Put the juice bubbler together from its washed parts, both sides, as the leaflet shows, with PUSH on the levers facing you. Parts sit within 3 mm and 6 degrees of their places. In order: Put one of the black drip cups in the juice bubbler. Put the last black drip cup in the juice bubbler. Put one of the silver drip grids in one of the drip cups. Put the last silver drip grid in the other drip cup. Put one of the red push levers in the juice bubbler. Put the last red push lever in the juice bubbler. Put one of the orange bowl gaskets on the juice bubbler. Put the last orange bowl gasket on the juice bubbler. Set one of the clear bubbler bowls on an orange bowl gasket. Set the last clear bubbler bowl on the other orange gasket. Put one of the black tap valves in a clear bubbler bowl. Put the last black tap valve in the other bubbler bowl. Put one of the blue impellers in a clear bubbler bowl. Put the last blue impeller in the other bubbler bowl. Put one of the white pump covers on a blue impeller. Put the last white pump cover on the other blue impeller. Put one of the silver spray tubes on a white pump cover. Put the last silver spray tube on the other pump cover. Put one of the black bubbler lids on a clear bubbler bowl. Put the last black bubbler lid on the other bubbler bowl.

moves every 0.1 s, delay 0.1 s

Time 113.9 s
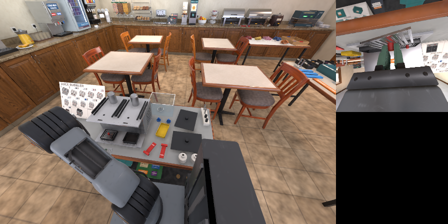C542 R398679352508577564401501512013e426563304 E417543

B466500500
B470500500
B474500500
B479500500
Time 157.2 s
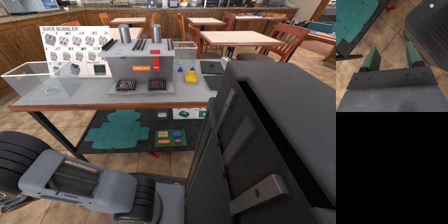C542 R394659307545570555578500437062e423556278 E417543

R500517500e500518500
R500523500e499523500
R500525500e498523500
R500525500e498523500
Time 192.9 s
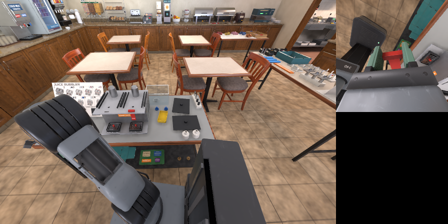C542 R374640332490599491436500577045e441548298 E417543

R505496507497482503500
R506497507497482503500
R507497507496482502500
R507496507496482502500
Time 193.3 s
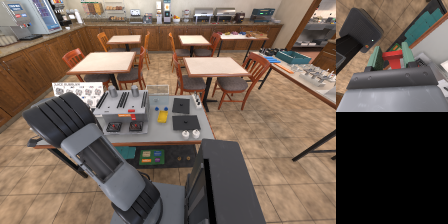C542 R376639335489598483418500557045e442549301 E417543

R506496507496482502500
R506496506496482502500
R506497506496482501500
R507497507496482501500
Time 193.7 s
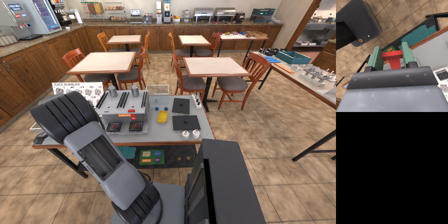C542 R379637338491596474405500532045e442550304 E417543

R508497507495482501500
R508497506495482500500
R508497506495482500500
R507497506495482500500
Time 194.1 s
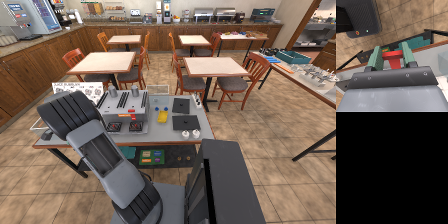C542 R382636340499594466400501505045e440552307 E417543

R508498507495482500500
R508498507495482499500
R509498507495483498500
R508497507495483498500
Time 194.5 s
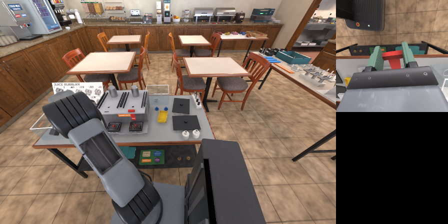C542 R386635343509591459402500478045e438556311 E417543

R508498507495482498500
R508498507495482498500
R508498508495482498500
R509498508496482497500
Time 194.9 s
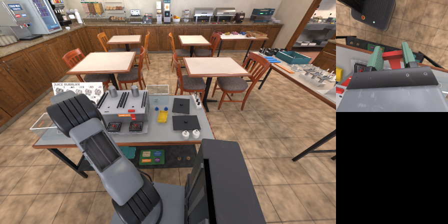C542 R389633347523587457412500453045e435560314 E417543

R509498508496483497500
R508498508496483496500
R507497509496482496500
R507498509496482495500
